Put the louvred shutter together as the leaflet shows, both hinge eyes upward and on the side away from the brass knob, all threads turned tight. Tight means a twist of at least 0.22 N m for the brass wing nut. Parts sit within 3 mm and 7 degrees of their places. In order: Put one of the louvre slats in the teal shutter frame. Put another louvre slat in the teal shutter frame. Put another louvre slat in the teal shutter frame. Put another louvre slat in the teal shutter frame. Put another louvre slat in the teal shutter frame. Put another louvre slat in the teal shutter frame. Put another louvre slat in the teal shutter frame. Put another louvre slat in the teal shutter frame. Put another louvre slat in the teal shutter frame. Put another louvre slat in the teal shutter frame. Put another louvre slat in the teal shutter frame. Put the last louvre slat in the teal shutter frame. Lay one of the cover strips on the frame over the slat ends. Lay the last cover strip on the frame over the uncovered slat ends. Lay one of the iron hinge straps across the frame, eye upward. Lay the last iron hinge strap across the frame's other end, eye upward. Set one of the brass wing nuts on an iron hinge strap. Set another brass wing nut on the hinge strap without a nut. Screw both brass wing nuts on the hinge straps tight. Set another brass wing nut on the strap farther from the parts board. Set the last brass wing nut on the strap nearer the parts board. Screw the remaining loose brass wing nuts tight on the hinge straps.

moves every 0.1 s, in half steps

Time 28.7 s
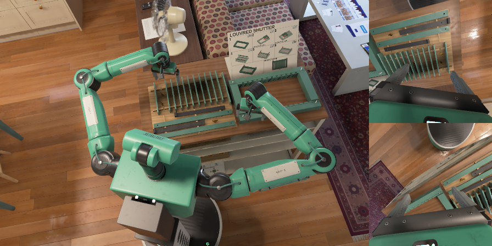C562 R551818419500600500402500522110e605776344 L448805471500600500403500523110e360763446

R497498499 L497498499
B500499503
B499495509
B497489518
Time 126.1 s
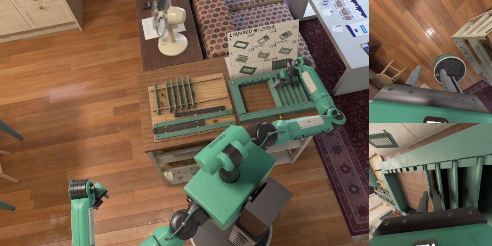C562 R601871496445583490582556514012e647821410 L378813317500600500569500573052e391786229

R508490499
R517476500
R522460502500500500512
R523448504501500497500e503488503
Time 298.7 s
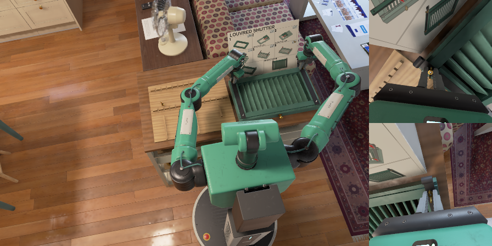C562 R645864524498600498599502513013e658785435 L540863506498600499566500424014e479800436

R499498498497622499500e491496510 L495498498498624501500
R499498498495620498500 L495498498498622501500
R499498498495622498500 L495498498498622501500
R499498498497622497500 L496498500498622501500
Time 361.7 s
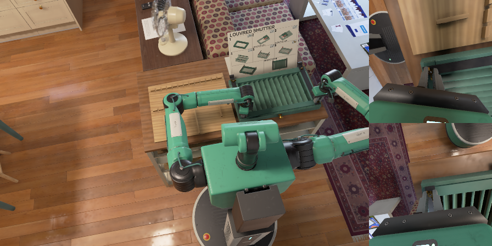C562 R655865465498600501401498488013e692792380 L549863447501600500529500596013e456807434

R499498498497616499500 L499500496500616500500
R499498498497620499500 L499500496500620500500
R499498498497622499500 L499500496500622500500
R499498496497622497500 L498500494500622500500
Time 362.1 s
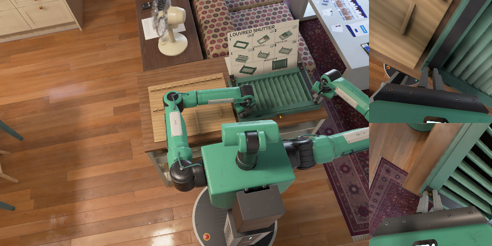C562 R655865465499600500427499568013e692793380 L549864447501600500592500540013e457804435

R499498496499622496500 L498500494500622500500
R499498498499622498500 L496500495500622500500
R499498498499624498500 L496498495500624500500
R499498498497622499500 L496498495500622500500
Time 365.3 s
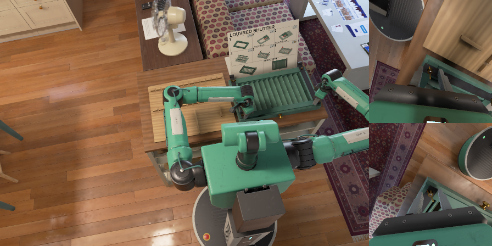C562 R654865465497600499443498418039e692793380 L549863447501600501447500585040e457794436

R499498496503384501500 L499500496498382501500
R499498498503378501500 L499500496500378500500
R499498498503378501500 L499498498500380500500
R499498496503378501500 L497496499500378500500
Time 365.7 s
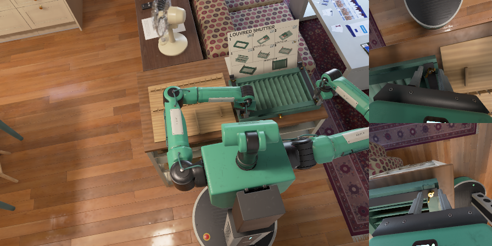C562 R655865465497600498528499404039e692794381 L549863447500600500401500513040e457795436

R499496496503378501500 L499498498500378500500
R499496498503378503500 L499498496500378500500
R499498498503378503500 L499498496500378500500
R499498498503378501500 L497498499500378500500
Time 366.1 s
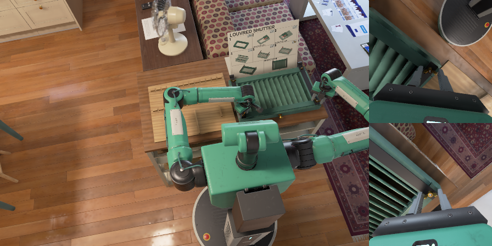C562 R655865465498600497593501462039e692794381 L549863447499600500429499430040e457797436

R499498496503378501500 L497500499500378500500
R499498498503386501495 L499500498500386500494
R499498498503428501500 L499500498500428500500
R499500498502474499467 L499500498502474499463
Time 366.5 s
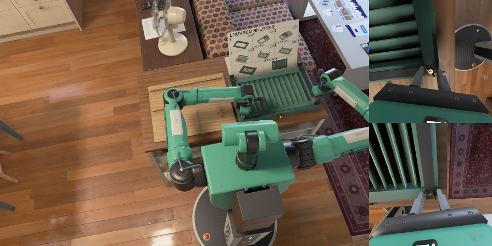C562 R654865465499600497596502526026e692795381 L549864447500600499486499401026e457799435

R499500496500496500500 L499500496502496499500
hold
hold
R499500496500508500500 L499498496500508500500
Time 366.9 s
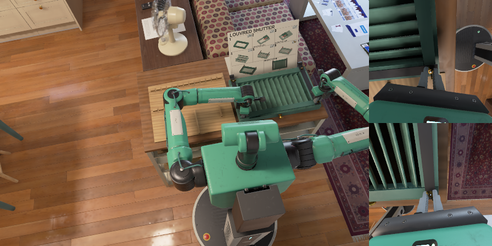C562 R655865465499600497596501527013e692795381 L549864447500600500486500401013e457799435

R499500496500546500500 L499498496500546500500
R499500496497588499500 L499498496500586500500
R499500496497608499500 L499498496500606500500
R497498497497612499500 L499498496500612500500
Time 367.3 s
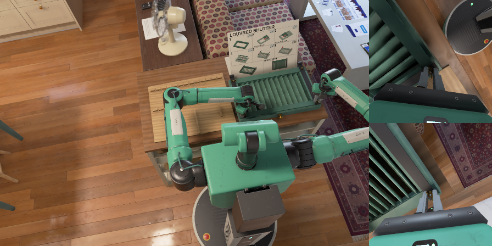C562 R655865465498600498597501476013e692794381 L549864447500600501440501420013e457797435

R497498497497612499500 L497498497498614501500
R497500497497606499500 L497498497499606503500
R497500497498568501500 L497498497501568502500
R497500497500528500500
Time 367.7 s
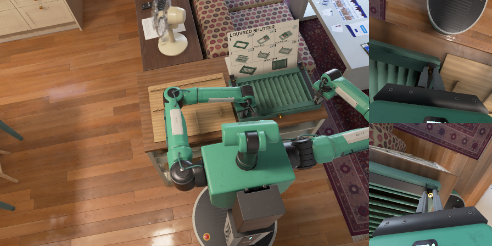C562 R655865465498600498559500420013e692794381 L549864447501600501403501477013e457796436

hold
hold
R497500499500502500514 L497498497498504501514
hold
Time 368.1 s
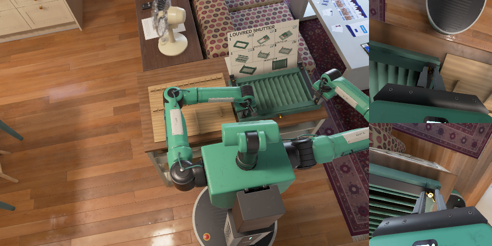C562 R654865465498600498558499419025e692794381 L549864447501600500403501477016e457796436

R499498498 L497498497501504502500
hold
R499494498 L499496498
R499482498 L499480498
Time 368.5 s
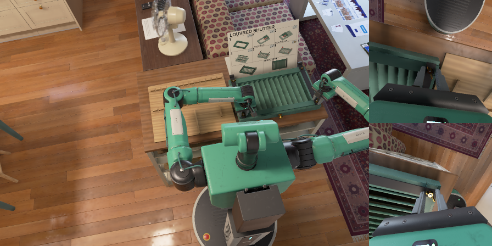C562 R655865465498600498558500418027e692794381 L549863447500600500402500479027e457796436

R499464496 L497460497
R500438496 L492432495
R505416492 L482412487
R521410482 L460414474
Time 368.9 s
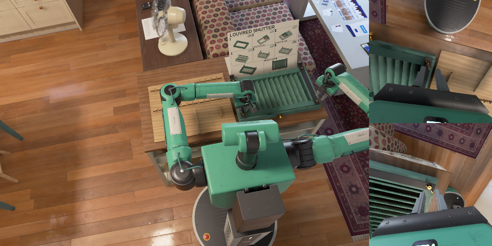C562 R656851464498600498558500418027e692790379 L547849446500600501402500479027e455789435

R537416473 L439430463
R551426466e503436456 L423444454
R558436461e500434449 L417454450
R556446462e498444449 L415460449
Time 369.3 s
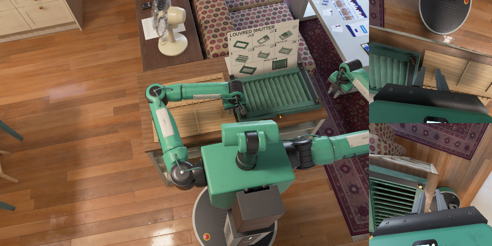C562 R667837457498600498558500418027e693776369 L531837436500600501402500479027e440782431

R549452467 L415460449
R536466476 L419462454
R522478483 L429466458e431480464
R510490492 L448476470498500501500e453486473
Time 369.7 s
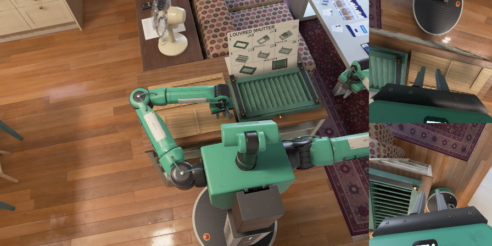C562 R674830453498600498558500418027e692768362 L515830427500600501402500479027e423777423

L467486480e470492481
L485494489
hold
hold
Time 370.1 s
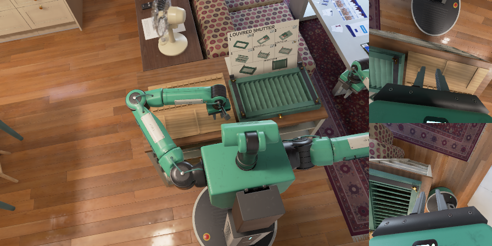C562 R674831453498600498558500418027e692768362 L512829426500600500402500479027e419776421

hold
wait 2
R499496496501500502500
hold
R499496498500500500500
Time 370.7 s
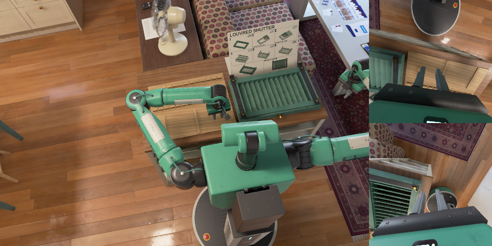C562 R674830453497600498558500418027e692768362 L512829426500600500402500479027e419776421

R497498499
hold
hold
hold
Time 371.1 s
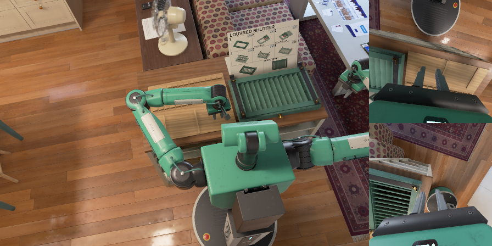C562 R674830453497600498558500418027e692768362 L512829426500600500402500479027e419776421

hold
hold
hold
hold
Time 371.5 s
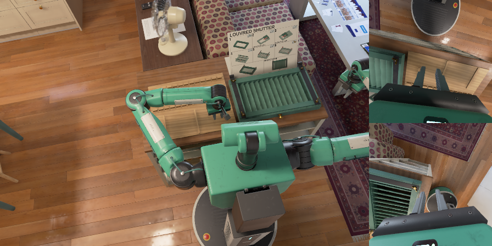C562 R674830453497600498558500418027e692768362 L512829426500600500402500479027e419776421

done
